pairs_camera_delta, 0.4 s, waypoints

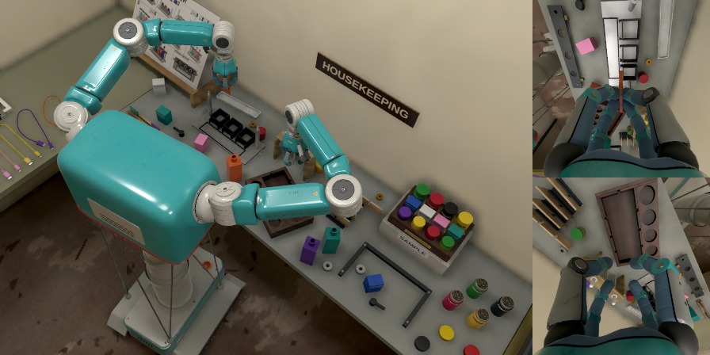R 89 -64 1589, -4 57 82, -82 -48 30, 35, tips 0 -24 123, 24 0 123, 0 24 123, -24 0 123. L -143 -330 1727, -4 56 83, -4 -83 56, 4, tips 0 8 122, 9 0 122, 0 -9 123, -9 0 122. Base. Camera 1545, 4 -56 -83

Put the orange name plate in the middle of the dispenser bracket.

R: position x=+1 y=+0 z=+0 grip=+1 thumb thumb_x=+0 thumb_y=+0 thumb_z=+0 index index_x=+0 index_y=+0 index_z=+0 middle middle_x=+0 middle_y=+0 middle_z=+0 ring ring_x=+0 ring_y=+0 ring_z=+0 | L: position x=-4 y=+79 z=+122 rotation rx=+0.8 ry=-0.8 rz=-1.0 grip=-4 thumb thumb_x=+0 thumb_y=-14 thumb_z=-9 index index_x=-21 index_y=+0 index_z=-15 middle middle_x=+1 middle_y=+24 middle_z=-17 ring ring_x=+21 ring_y=+0 ring_z=-15 | base forward=+0 left=+0 turn_left=+0.0
